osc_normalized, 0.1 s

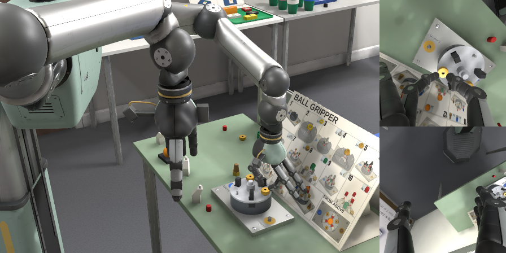R 361 -303 395, 0 0 -100, 0 100 0, 126, tips 0 -75 145, 23 74 147, 0 74 147, -23 74 147. L 564 80 99, -4 2 -100, -84 53 5, 13, tips 0 16 145, 23 -103 129, 0 -15 147, -23 -103 129. Base. Camera 440 -1092 897, -6 88 -46, 100 5 -4

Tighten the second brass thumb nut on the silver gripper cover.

[0.000, 0.000, 0.000, 0.000, 0.000, 0.000, -1.00, 0.000, 0.000, 0.000, 0.000, 0.000, 0.000, 0.000, 0.000, 0.000, 0.000, 0.000, 0.000, 0.003, -0.003, 0.000, 0.012, -0.008, 0.344, 0.79, 0.000, 0.000, 0.000, 0.000, 0.000, 0.000, 0.000, 0.000, 0.000, 0.000, 0.000, 0.000, 0.000, 0.000, 0.000]
